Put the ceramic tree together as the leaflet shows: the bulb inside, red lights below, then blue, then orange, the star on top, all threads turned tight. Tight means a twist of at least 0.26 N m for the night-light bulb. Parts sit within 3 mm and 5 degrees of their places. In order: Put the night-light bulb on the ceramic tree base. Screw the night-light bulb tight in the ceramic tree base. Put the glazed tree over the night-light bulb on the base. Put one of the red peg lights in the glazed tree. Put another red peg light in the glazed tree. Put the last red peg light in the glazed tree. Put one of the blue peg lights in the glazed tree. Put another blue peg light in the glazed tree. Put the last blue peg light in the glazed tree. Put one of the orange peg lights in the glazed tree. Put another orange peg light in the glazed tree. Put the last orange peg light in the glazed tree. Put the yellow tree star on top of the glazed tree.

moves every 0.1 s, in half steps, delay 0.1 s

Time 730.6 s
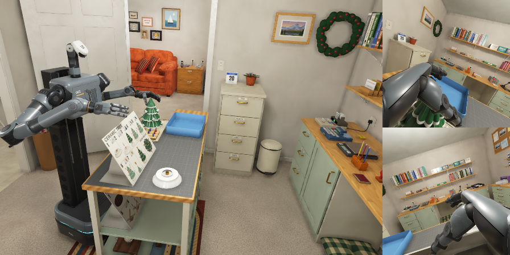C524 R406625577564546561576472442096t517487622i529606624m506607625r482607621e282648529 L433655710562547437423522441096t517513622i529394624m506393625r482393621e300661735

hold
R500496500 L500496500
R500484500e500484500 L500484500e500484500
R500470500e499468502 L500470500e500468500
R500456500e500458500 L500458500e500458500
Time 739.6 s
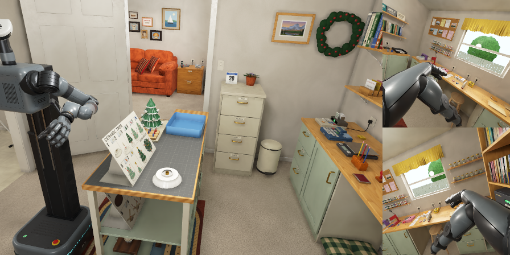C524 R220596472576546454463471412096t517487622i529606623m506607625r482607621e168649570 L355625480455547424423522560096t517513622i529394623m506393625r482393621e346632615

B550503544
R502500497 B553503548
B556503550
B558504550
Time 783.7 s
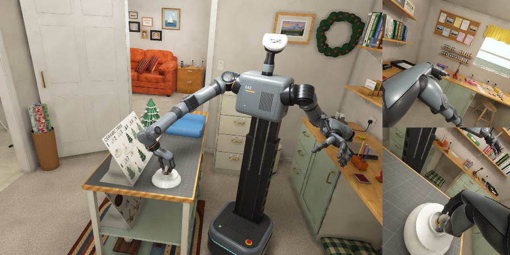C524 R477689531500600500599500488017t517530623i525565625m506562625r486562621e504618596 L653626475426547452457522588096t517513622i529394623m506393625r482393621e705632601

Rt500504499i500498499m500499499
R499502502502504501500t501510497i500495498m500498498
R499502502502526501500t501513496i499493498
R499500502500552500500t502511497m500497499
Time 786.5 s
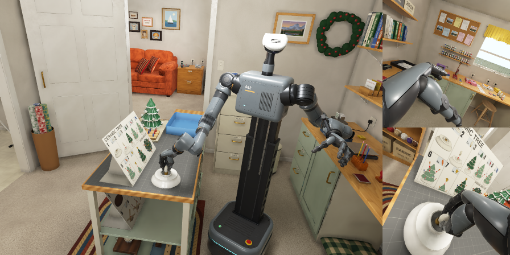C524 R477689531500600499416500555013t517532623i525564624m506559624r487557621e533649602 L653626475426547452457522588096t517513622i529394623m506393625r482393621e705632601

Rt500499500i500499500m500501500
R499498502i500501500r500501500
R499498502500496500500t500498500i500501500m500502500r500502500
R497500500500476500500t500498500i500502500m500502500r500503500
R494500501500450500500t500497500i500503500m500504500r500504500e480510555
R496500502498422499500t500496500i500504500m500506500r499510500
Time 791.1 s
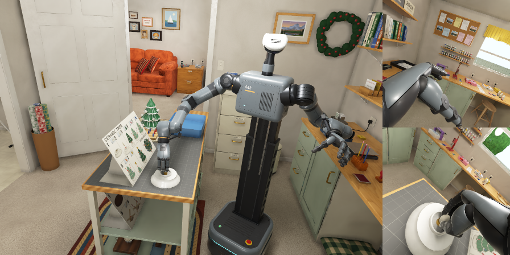C524 R476689531501600501494501400013t516532623i525561625m506562624r487556621e506631639 L653626475426547452457522588096t517513622i529394623m506393625r482393621e705632601

R500502500500600503500
R499502502500604503500
R500502503502604504500
R500502503502604504500
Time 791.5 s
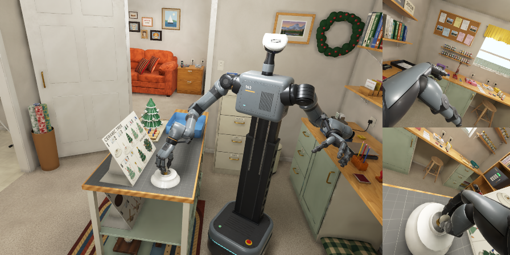C524 R476689531502600499428501430013t516532623i525562625m506562624r487556621e518644636 L653626475426547452457522588096t517513622i529394623m506393625r482393621e705632601

R502502501503604502500
R502502501502604501500
R503502502503602502500
R504502501504588501500t504515496
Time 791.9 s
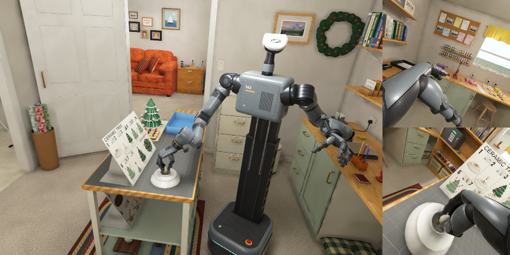C524 R476689531501600498400501500013t516532623i525561625m506562624r487556621e528651619 L653626475426547452457522588096t517513622i529394623m506393625r482393621e705632601

R504500501504572501500
R506500502502544501500
hold
hold
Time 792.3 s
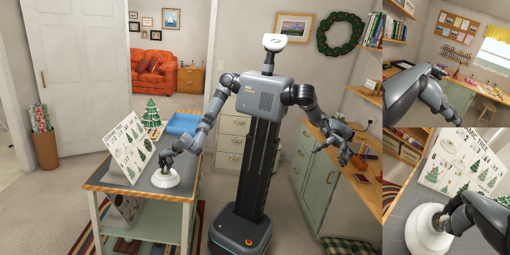C524 R476689531499600499413500550013t516532623i525562625m506562624r487556621e533650603 L653626475426547452457522588096t517513622i529394623m506393625r482393621e705632601

Rt503512496i499490497
R503500500501500498500t501505499i500496499m500499500
Rt500499500i500501500m500501500
R502500501501496498500t500499500i500501500m500501500r500501500e491500506
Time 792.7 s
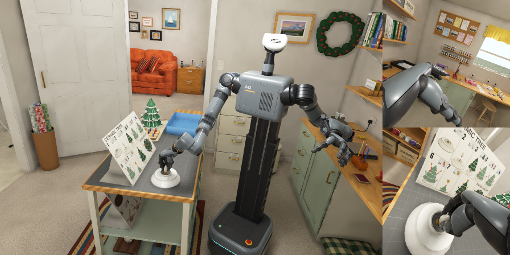C524 R476689531499600499414500551014t516532623i525562625m506562624r487556621e533650603 L653626475426547452457522588096t517513622i529394623m506393625r482393621e705632601

R500500503501474498500t500498500i500501500m500502500r500503500
R497500505501446498500t500498500i500501500m500502500r500504500
R497500505500422500500t500496500i500504500m500504500r499506500
R497500505498404499500t500495500i501505499m500504500r499510500
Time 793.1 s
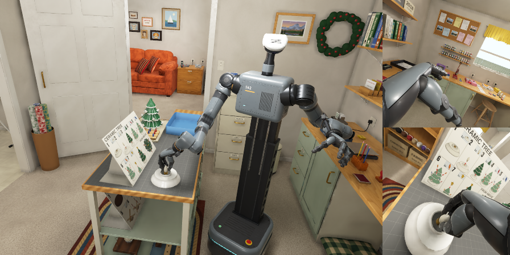C524 R476689532500600500406500534019t516529623i525565625m506564624r486558621e531651609 L653626475426547452457522588096t517513622i529394623m506393625r482393621e705632601

R498500503498396499500r499509500e463490604
R497498500498392499500
R498500499498392499500m500501500
R498498499500394497500r500501500
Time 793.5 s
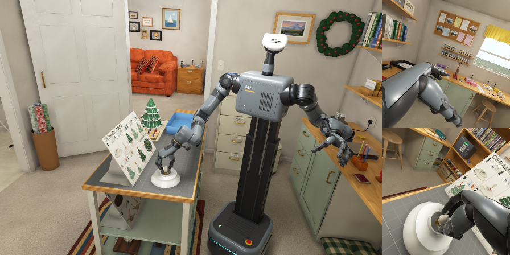C524 R476689532500600500408500462028t516525623i526569624m506568624r486568621e524649629 L653626475426547452457522588096t517513622i529394623m506393625r482393621e705632601

R498498499500394497500i500499500e437438553
R498496499497394498500
R496498499497398498500
R496498499498400496500
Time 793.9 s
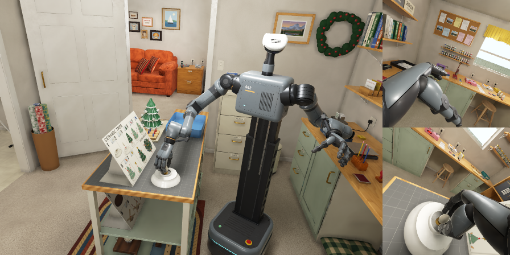C524 R476689532500600501462501407028t516524623i526569624m506569624r485569621e511637640 L653626475426547452457522588096t517513622i529394623m506393625r482393621e705632601

R496496499500400497500e459454458
R498496499500400497500
R501496496498398496500
R502494494498396496500
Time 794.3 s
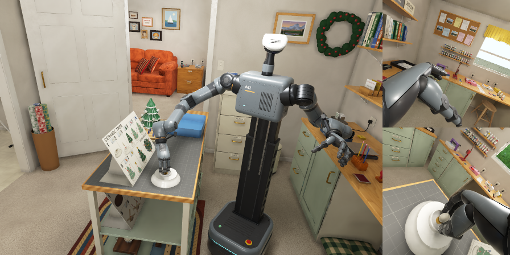C524 R476690533499600502534502406028t516524623i526569624m506569624r485569621e502627633 L653626475426547452457522588096t517513622i529394623m506393625r482393621e705633601

R502496497498408496500
R502496497500426497500
R503496500501454498500
R503496500
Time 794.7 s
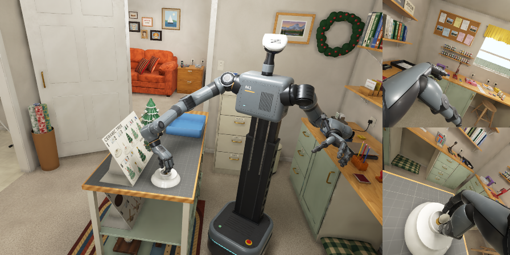C524 R476689532500600500585500447028t516524623i526569624m506569624r485569621e501623614 L653626475426547452457522588096t517513622i529394623m506393625r482393621e705633601

hold
R500500500500500500500
hold
Rt501502500i500499500m500499500r500498500
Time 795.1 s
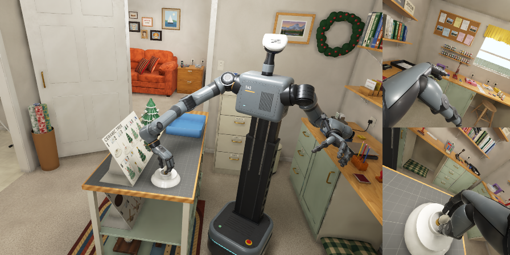C524 R476689532500600500589500454028t516524623i526569624m506569624r485569621e501622610 L653626475426547452457522588096t517513622i529394623m506393625r482393621e705633601

Rt501505500i500496500m500495500r500495500
R500502500
R500502500t500504500i500496500m500495500r500495500
Rt500503500i500496500m500495500r500495500
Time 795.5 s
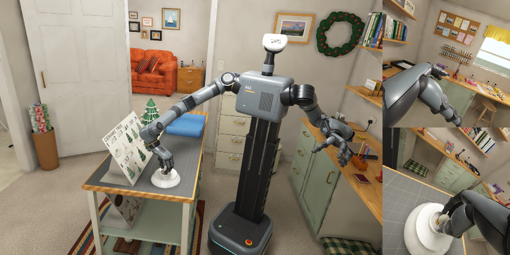C524 R476689532500600500589500454021t517528623i525566624m506565624r486565621e501622610 L653626475426547452457522588096t517513622i529394623m506393625r482393621e705633601

Rt500504500i500496500m500495500r500495500
Rt500499500i500501500m500495500r500495500
Ri500501500m500498500r500495500
Rt500506498i500496499m500499499
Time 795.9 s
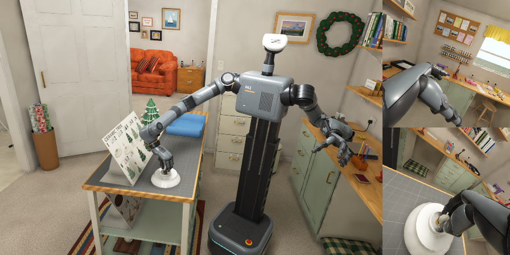C524 R476689532500600500589500454016t517529624i525564625m506560625r486559621e501622610 L653626475426547452457522588096t517513622i529394623m506393625r482393621e705633601

R500502500500518500500t501513497i499492498m500498498
R500500500502542501500t501511497i499493498
R499500502502566501500t501512497m500497499
R497502500499582502500i499493498
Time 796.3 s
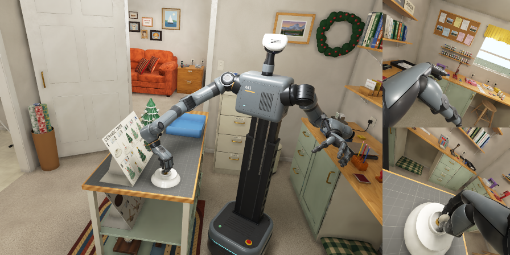C524 R476689532500600501581501441014t517531623i525563624m506560624r487556621e501624615 L653626475426547452457522588096t517513622i529394623m506393625r482393621e705633601

R497502500499592502500t502512497i499492498m500496499
R497502500499594502500t502514496i499491497
R497502500499592502500t502515495i499490497m500495498
R497502500499592502500
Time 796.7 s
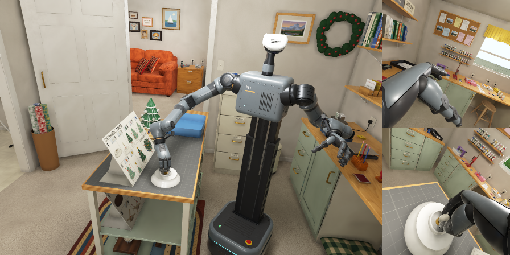C524 R476689532500600501529501404013t517531623i525563625m506560624r487556621e503627634 L653626475426546452457522588096t517513622i529394623m506393625r482393621e705633601

R498502499499594502500
R498502499499592502500m500496498
R498500499499580502500
R498500499500566503500
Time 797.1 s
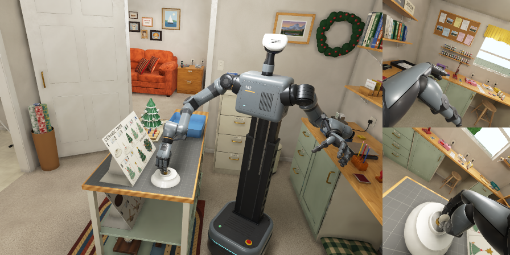C524 R476689532501600500463500407013t516531623i525562624m506559624r487556621e509635641 L653626475426547452457522588096t517513622i529394623m506393625r482393621e705633601

R498500499502540501500
R498500499502518501500t504516495
hold
hold
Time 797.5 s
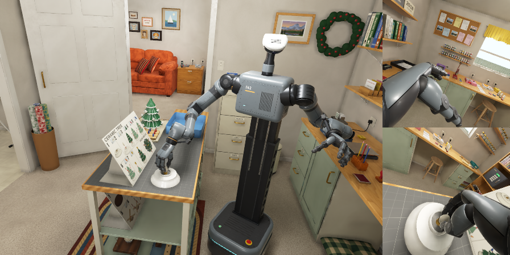C524 R476689532501600500435500424013t515531623i525562624m506560624r487556621e515641639 L653626475426547452457522588096t517513622i529394623m506393625r482393621e705633601

Rt505518494i499490496m500495498
R500504500500508500500t507531487i499483493m500491496
R500510500500518500500t509542477i498476489m500488494
R500514500503524500500t509542477m500488494
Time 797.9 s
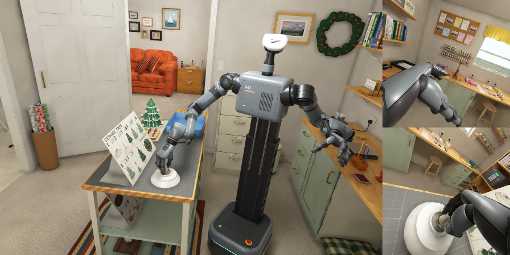C524 R476689532500600499433500425012t515532623i525562624m506559624r487556621e515642638 L653626475426547452457522588096t517513622i529394623m506393625r482393621e705633601

R499516502503526500500t510542477i498475489m500487494
R497518500501526498500t511541478
R497518500501526498500
R498518503503526500500
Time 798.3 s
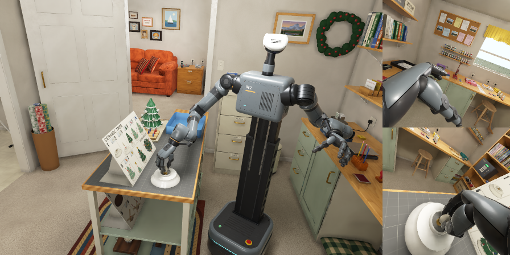C524 R476690532500600499421499438011t512533622i525561624m506560624r487556621e518645635 L654626475426546452457522588096t517513622i529394623m506393625r482393621e705632601

R498518503504526498500t514541477
R498518503504520498500
R498518503504514498500
R498518503501510498500t516541477
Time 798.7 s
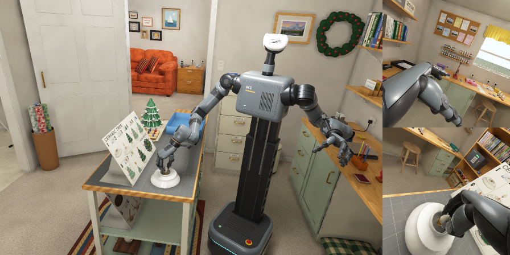C524 R476690531500600499412499452011t511533622i525560624m506560624r487556621e521647632 L654626475426546452457522588096t517513622i529394623m506393625r482393621e705633601

R498518503501510498500
R498518503504510498500
R498516503504512498500
R497502498500500500500t517542477
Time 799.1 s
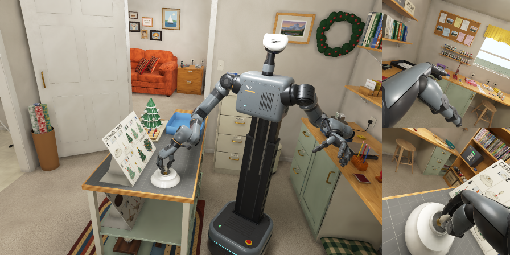C524 R476690531499600499409499458011t512533622i525560624m506560624r487556621e522648631 L654626475426546452457522588096t517513622i529394623m506393625r482393621e705633601

hold
hold
hold
hold
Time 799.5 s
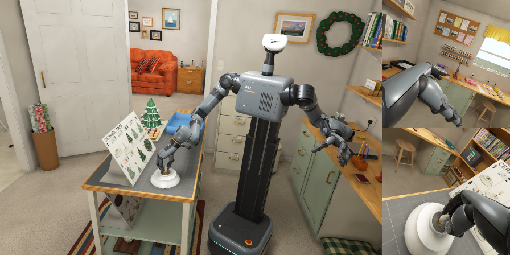C524 R476689531499600498410498457011t513533622i525561624m506560624r487556621e522648631 L653626475426547452457522588096t517513622i529394623m506393625r482393621e705633601

hold
R497508500501506498500t517542476i498475488m500486493
R498510499504514498500
R498512499505518496500
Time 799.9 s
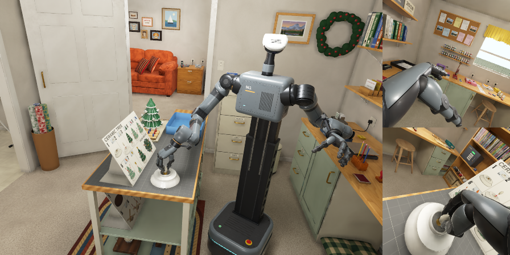C524 R476689531499600498409499458011t513533622i525561624m506560624r487556621e522648631 L653626475426546452457522588096t517513622i529394623m506393625r482393621e705633601

R498514499504520498500
R500514500503516500500
hold
hold
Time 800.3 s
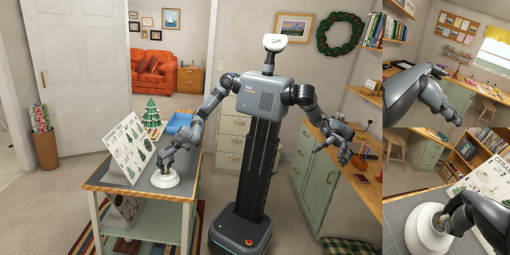C524 R476690531500600500405500469011t514533622i525561624m506560624r487556621e523649627 L653626475426546452457522588096t517513622i529394623m506393625r482393621e705633601

R499512502t513529487i499483493m500491496
R499510502t503507498i500496499m500498499
Rt500499500i500501500m500501500r500501500
Rt500499500i500501500m500501500r500502500
R500508500t501499500i500502500m500502500r500503500
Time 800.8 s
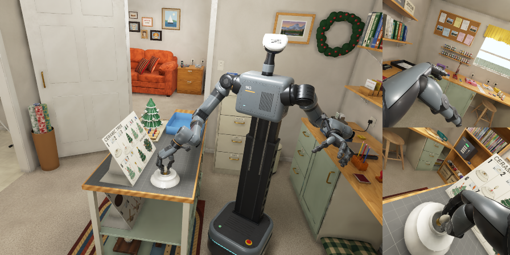C524 R476690531500600500405500470015t512530623i525563624m506561624r487556621e523649627 L653626475426547452457522588096t517513622i529394623m506393625r482393621e705633601

Rt501499500i500502500m500503500r500503500
Rt502493500i501507500m500507500r499509500
Rt503489500i501510500m500509500r499513500
Rt503492500i501507500
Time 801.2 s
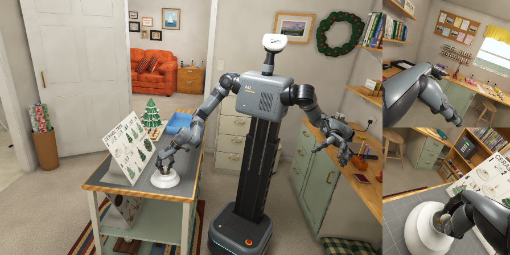C524 R476691531500600501405500470024t514526623i525568624m506566624r486563621e523649626 L653626475426547452457522588096t517513622i529394623m506393625r482393621e705633601

Rt502497500i500502500r499506500
R500494500t501498501i500501501m500504501r500505500
R500470503t500493501i501507500m500509500r499509500
R497442510500498497500t500488501i501512500m500514500r499513500
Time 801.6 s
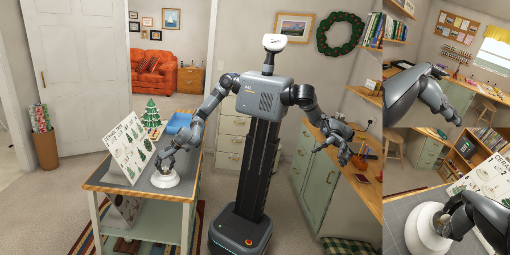C524 R476690531500600501405501470038t516519623i526573625m506573625r485574621e523649626 L653626475426547452457522588096t517513622i529394623m506393625r482393621e705633601

R491430543503492492500t500485500i502516500m500516500r499516500
R483432582507484487500t500483500i502517500m500517500r498517500
R480444611510478483500t500482499i502516500m500517500r498517500
R477456624510476480500t501483498i501515499m500516500r499515500e486470596
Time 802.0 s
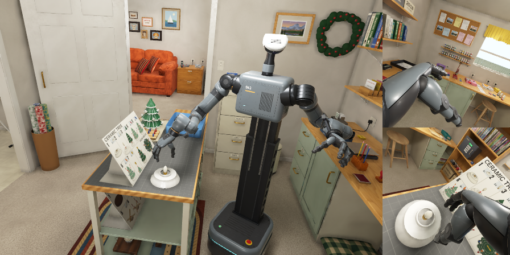C524 R474675543506600504408507463077t516500624i528594625m506594625r483594621e521647634 L653626475426547452457522588096t517513622i529394623m506393625r482393621e705633601

R475462627511476478500r499510500
R476462626512474479500i500504499
R477464629511474481500
R478466630509474484500m500501500
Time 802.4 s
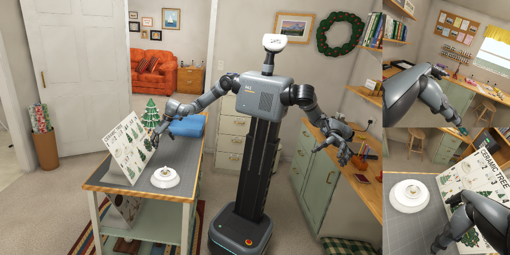C524 R469667570519597514418523447096t517487622i529605624m506606625r482607621e519640653 L653626475426547452457522588096t517513622i529394623m506393625r482393621e705633601

R478468630505474489500
R478470634503474492500
R479474632498474499500
R480476634495474504500
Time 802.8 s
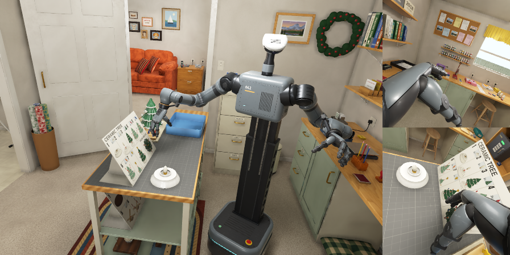C524 R465661598521596520431529433096t517487622i529606624m506607625r482607621e524634670 L653626475426547452457522588096t517513622i529394623m506393625r482393621e705633601

R480478634493472507500
R480478634490472510500
R481480636491474513500
R482482635492474514500
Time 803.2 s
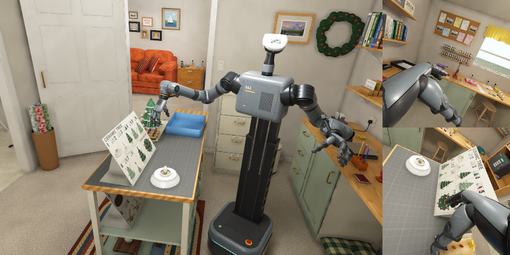C524 R460656627511598516445520419096t517487622i529606624m506607625r482607621e538632682 L653626475426547452457522588096t517513622i529394623m506393625r482393621e705633601

R483484633494474518500
R483486630498474523500
R484488632502476531500
R486492633505476538500
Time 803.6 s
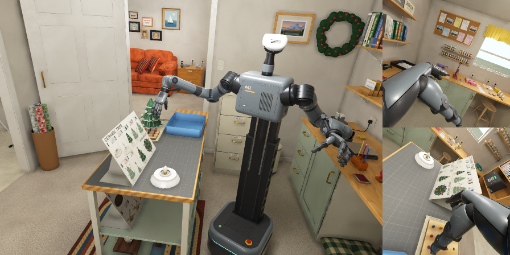C524 R456653655492599513459509409096t517487622i529606624m506607625r482607621e548630688 L653626475426547452457522588096t517513622i529394623m506393625r482393621e705633601

R488496634506478543500
R486498633508478547500
R485500634510478551500
R483502633510478551500
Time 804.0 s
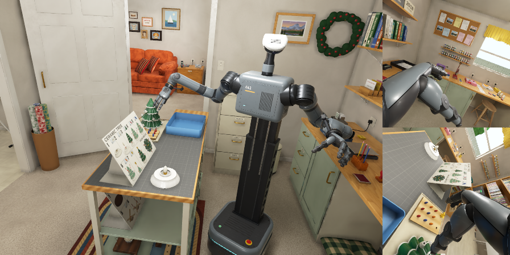C524 R452651684458590513473501404096t517487622i529606624m506607625r482607621e558631690 L653626475426547452457522588096t517513622i529394623m506393625r482393621e705633601

R481508622509480546500
R476512609508482540500
R469522571506490526500
R466528537503496512500
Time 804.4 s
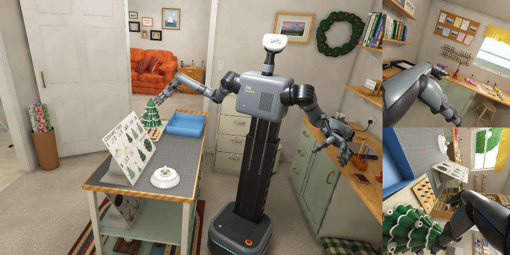C524 R446653709430571509486500401096t517487622i529606624m506607625r482607621e558632689 L653626475426547452457522588096t517513622i529394623m506393625r482393621e705633601

R476520513504498505500
hold
R501500498
hold
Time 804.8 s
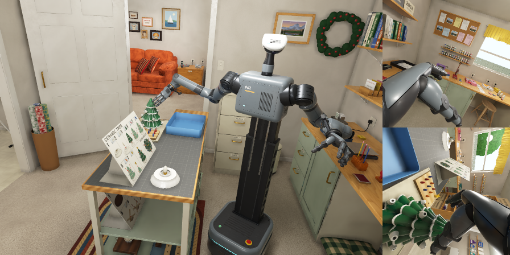C524 R442656712428568509488500401096t517487622i529606624m506607625r482607621e553631689 L653626475426547452457522588096t517513622i529394623m506393625r482393621e705633601

R498502499t500503501i500498501m500497500r500497500
R480516500t500505502m500499500r500495500
R462532502498500499500t500520504i499490503m500494501
R452540505t499503501i500497501m500497500
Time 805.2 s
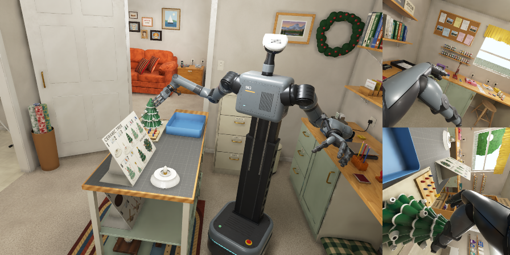C524 R440658712428568509488500401096t517490623i529604624m506605625r482603622e551631688 L653626475426546452457522588096t517513622i529394623m506393625r482393621e705633601

R452542505t500511502i499492502m500496500
R458540504t500493498i500503499m500500499
R466534503t500504501i500498500m500498500
R482518502t500491498i501506498m500501500
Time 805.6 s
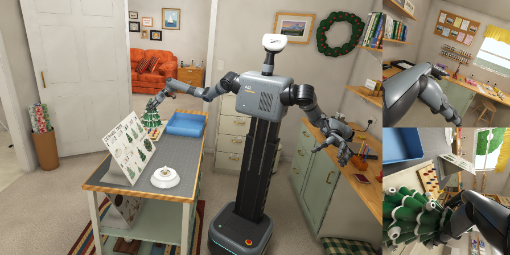C524 R430667713428569509488500401085t517497625i528597626m506601625r482602621e540628686 L653626475426547452457522588096t517513622i529394623m506393625r482393621e705633601

R494506501t500494499
Rt500495499
hold
Rt500504501i500503499m500498500r500499500
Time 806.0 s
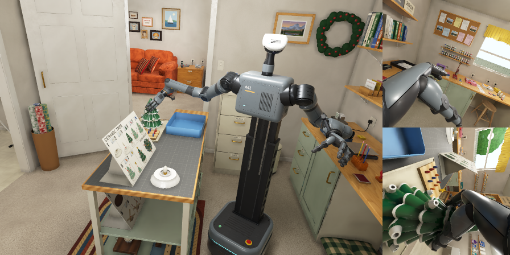C524 R428669713428569509488500401092t517491623i528597626m506602625r482602621e536627685 L653626475426547452457522588096t517513622i529394623m506393625r482393621e705633601

Rt500507501i500501499m500496500r500496500
Ri500501499m500496500
Ri500502499m500496500r500496500
Rt500502499i500503498m500496500r500496500
Rt500502500i500503498m500495500
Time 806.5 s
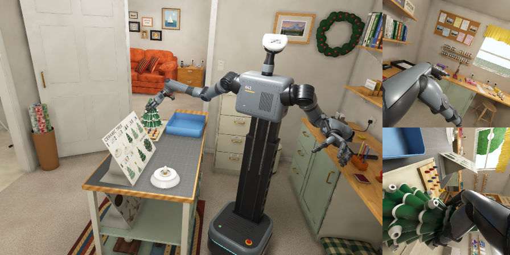C524 R428669713428569509488500401081t517498624i528594627m506597625r483597621e536627685 L653626475426547452457522588096t517513622i529394623m506393625r482393621e705633601

Rt500503500i501508498m500495500r500496500
Rt500504500m500495500r500496500
Rm500495500r500496500
Rt499500500m500495500r500496500
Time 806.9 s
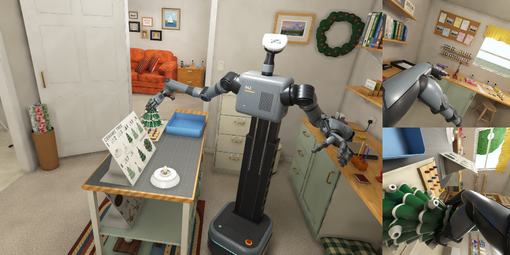C524 R428669713428569509488500401078t517502624i529601625m506591625r483592621e536627685 L653626475426547452457522588096t517513622i529394623m506393625r482393621e705633601

Rt500498500m500495500r500496500
Rm500495500r500496500
Rm500495500r500496500
Rt500502500i500499500m500499499r500501500
Rt500513501i500493502m500497499
Rt501526499i499486503m500494499
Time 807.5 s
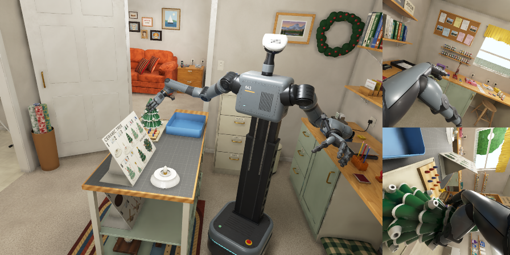C524 R428669713428569509488500401076t517501624i529601625m506585625r484587621e536627685 L653626475426547452457522588096t517513622i529394623m506393625r482393621e705633601

Rt502533497i499482503m500490499
Rm500488498
Rt503530496i499485500m500485497r500498500
hold
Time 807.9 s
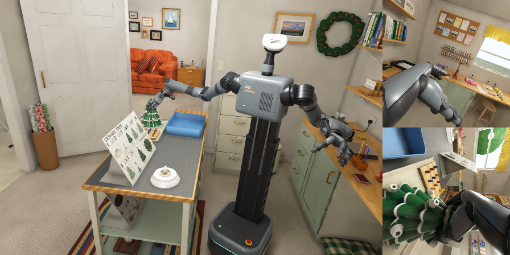C524 R429669714428569509487500401067t516507624i528595627m506586625r484589621e536627685 L653626475426547452457522588096t517513622i529394623m506393625r482393621e705633601

hold
R498498499i499485501
hold
hold
hold
